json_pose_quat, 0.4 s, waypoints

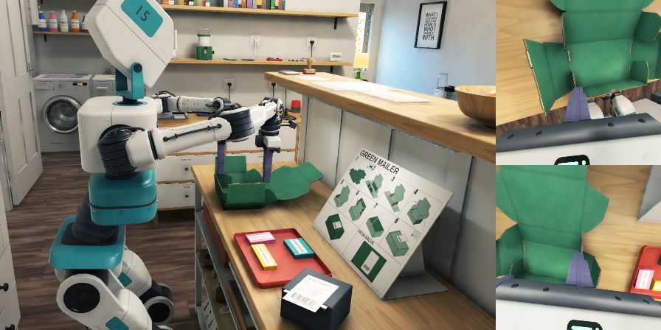R 518 56 914, 0 7 -100, 0 -100 -7, 0. L 389 273 877, -4 -21 -98, 1 -98 21, 0. Base. Camera 132 -1316 1400, 22 93 -29, 98 -22 3
{"right": {"position": [0.518, 0.056, 0.914], "rotation": [0.036, -0.999, 0.001, 0.000], "gripper": 0.000}, "left": {"position": [0.389, 0.273, 0.877], "rotation": [0.107, 0.994, 0.001, -0.019], "gripper": 0.000}, "base": [0.000, 0.000, 0.000]}

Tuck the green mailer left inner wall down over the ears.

{"right": {"position": [0.516, 0.055, 0.898], "rotation": [0.036, -0.999, 0.010, -0.001]}, "left": {"position": [0.388, 0.274, 0.872], "rotation": [0.106, 0.994, 0.001, -0.023]}}
